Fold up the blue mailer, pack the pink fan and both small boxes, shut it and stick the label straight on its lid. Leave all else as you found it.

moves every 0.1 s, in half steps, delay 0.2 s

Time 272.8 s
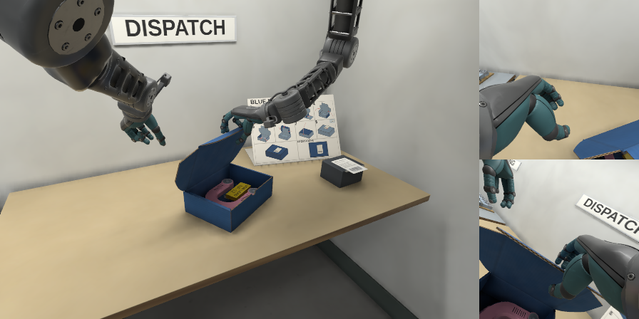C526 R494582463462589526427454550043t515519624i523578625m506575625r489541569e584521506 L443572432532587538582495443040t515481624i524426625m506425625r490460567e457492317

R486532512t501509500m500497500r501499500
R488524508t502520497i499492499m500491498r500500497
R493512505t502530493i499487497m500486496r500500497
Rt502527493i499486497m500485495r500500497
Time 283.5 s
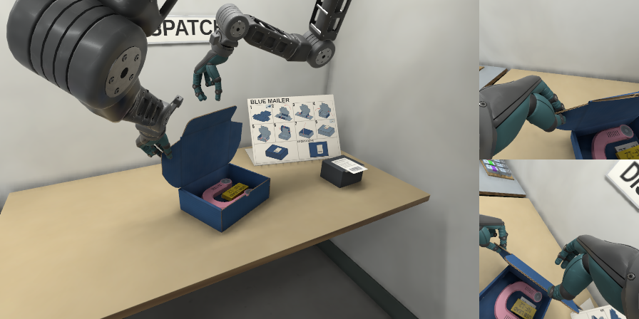C526 R476550469512599492419514556045t515517624i523577625m506577626r490540566e564519510 L446587443535586536582490444000t515461623i523450625m508447624r490458556e456504331

R491502504497500495500 L471512515493500490500
R495502503497500495500 L484512509494500495500
L499508498497500499500
L512502489501500502500
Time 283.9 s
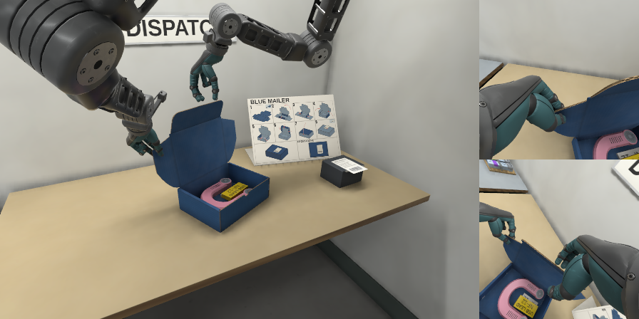C526 R474551471517598488420521556045t515517624i523577625m506577626r490540566e562519510 L439588448542585532581481444000t515460623i523450626m508447624r490458556e450502338

L522500480503500505500
L527498476504500509500t504467483r500499500
L530496477505500511500
L530496480506500508500
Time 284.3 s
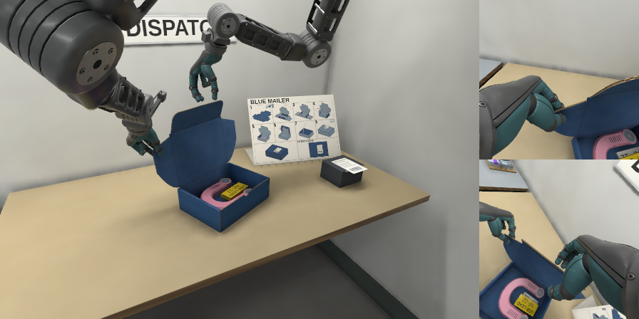C526 R474551471517598488420521556045t515517624i523577625m506577626r490540566e562519510 L442588446540585533581484444000t515460623i523450626m508447625r490458556e453503334

L525498483505500507500
L518498490503500505500
L511498495
hold
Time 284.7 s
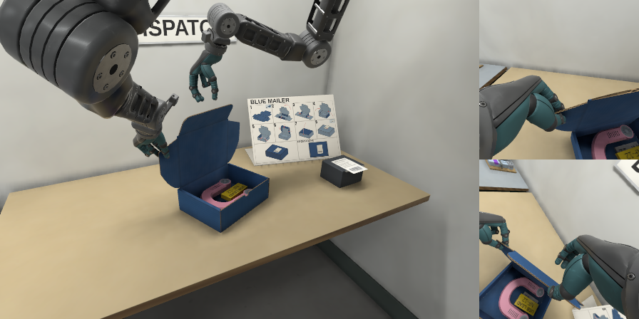C526 R474551471517598488420521556045t515517624i523577625m506577626r490540566e562519510 L447587442534587536582491444000t515461623i523450626m508447625r490457556e459504328

hold
Lt506466482i495518491m497516490
hold
hold
